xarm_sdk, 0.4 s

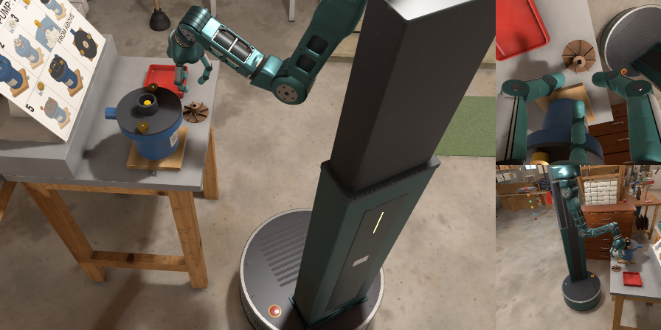R 409 246 137, -1 0 -100, -97 -22 1, 42, tips 0 -29 153, 26 15 153, -25 15 153. Base. Camera -533 507 1050, 54 -25 -81, -42 -91 0
arm.set_servo_cartesian([409.2, 246.3, 137.4, 179.7, 0.0, -77.0])
arm.set_gripper_position(240)
arm.move_thumb(0.0, -28.9, 152.7)
arm.move_index(25.5, 14.7, 152.8)
arm.move_middle(-25.3, 14.6, 152.8)
base.move(0.0, 0.0, 0.0)

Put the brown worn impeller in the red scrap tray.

arm.set_servo_cartesian([409.7, 242.9, 70.0, 180.2, 0.3, -67.5])
arm.move_thumb(0.0, -29.7, 151.9)
arm.move_index(25.4, 14.7, 152.9)
arm.move_middle(-25.2, 14.5, 153.0)
